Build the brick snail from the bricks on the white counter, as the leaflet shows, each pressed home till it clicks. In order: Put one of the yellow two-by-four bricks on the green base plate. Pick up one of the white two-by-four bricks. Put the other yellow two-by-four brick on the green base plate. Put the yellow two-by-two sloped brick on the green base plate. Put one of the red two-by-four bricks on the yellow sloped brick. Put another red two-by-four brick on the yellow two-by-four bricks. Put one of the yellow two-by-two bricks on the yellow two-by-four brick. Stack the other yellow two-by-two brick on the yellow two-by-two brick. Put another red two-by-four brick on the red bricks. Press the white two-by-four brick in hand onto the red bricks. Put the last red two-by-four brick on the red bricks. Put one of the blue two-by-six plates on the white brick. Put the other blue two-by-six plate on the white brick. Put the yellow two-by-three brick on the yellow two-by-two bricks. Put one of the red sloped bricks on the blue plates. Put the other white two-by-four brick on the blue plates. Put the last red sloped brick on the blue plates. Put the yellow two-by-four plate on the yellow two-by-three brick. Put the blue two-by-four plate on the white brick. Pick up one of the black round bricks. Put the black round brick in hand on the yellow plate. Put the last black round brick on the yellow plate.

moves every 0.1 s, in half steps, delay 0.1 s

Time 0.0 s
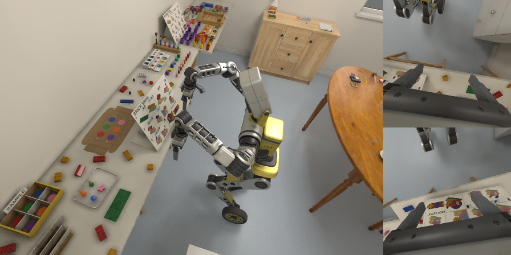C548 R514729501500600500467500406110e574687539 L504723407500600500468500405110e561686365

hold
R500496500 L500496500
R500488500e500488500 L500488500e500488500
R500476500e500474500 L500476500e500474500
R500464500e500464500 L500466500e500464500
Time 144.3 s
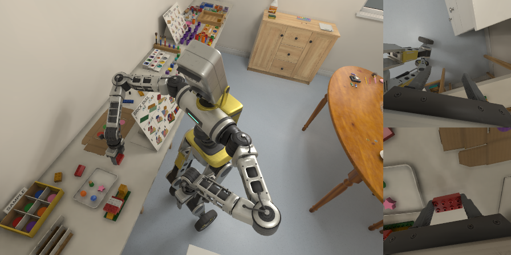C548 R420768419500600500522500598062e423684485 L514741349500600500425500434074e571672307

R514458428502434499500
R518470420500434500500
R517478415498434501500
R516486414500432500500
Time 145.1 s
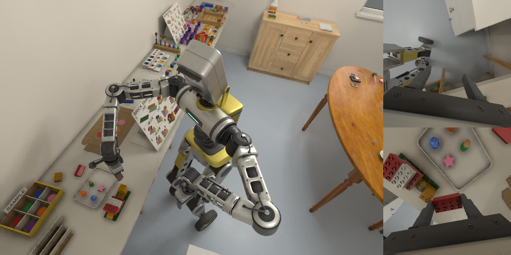C548 R427756385500600500430500572062e423681454 L514741349500600500425500434074e571672307

R517504418499440498500
R516506426497450500500
R511512446498468501500
R507518464498486501500
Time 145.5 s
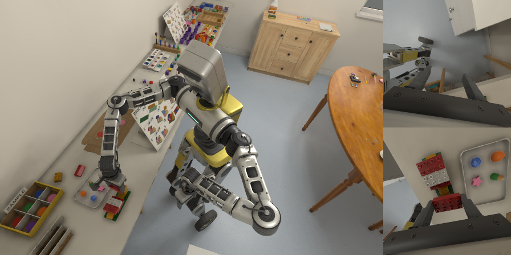C548 R431756367501600500406501535062e429684437 L514741349500600500425500434074e571672307

R502518480
R499514493
R500506500500500500500
R501502502
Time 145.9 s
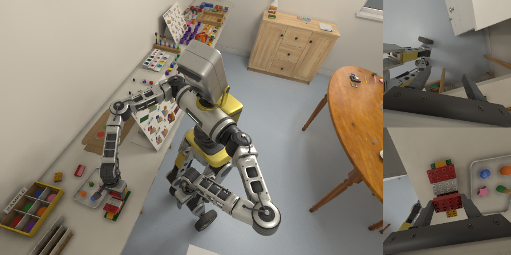C548 R432760362500600500404500529062e432686432 L514741349500600500425500434074e571672307

hold
hold
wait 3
R497512500
R497524500
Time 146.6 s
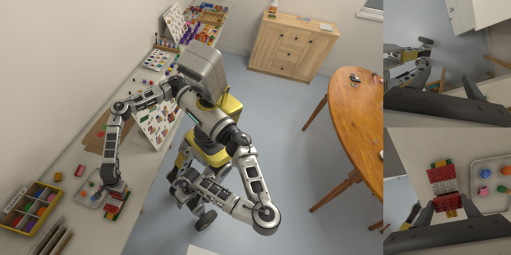C548 R432760362500600500404500529062e432686432 L514741349500600500425500434074e571672307

R499526498
R499518498
R502514499
R502512499
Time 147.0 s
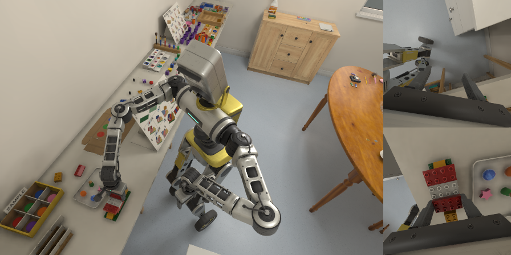C548 R431765362500600500404500529062e433689431 L514741349500600500425500434074e571672307

R499508498
hold
hold
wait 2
R500514503
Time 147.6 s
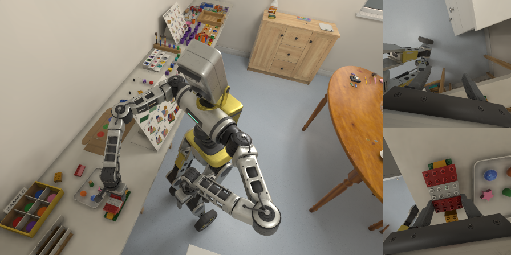C548 R431766362500600500404500529062e434690431 L515741349500600500425500434074e571672307

R500522503
R500524503503500500500
hold
R500512503
